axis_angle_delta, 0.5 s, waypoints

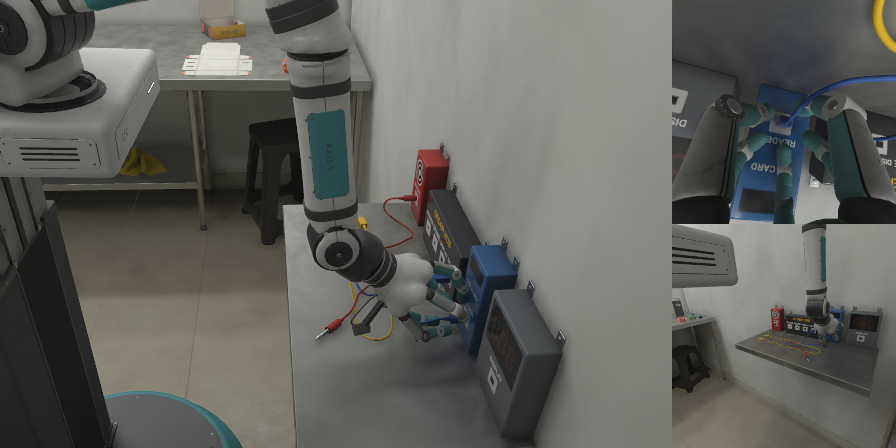R 656 -110 865, 78 7 -62, 33 80 50, 43, tips 0 -30 146, 31 -13 147, 17 24 147, -17 23 147, -28 -9 147. Camera 398 -819 1511, 8 83 -55, 100 -6 4

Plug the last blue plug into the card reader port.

position: -1.1 2.8 2.5; rotation: 0.14 0.08 0.99 9.0; gripper: 4.5; thumb: 0.0 -0.1 0.0; index: -0.2 0.2 0.0; middle: 0.0 0.0 0.0; ring: 0.0 0.0 0.0; little: -0.1 0.0 0.0
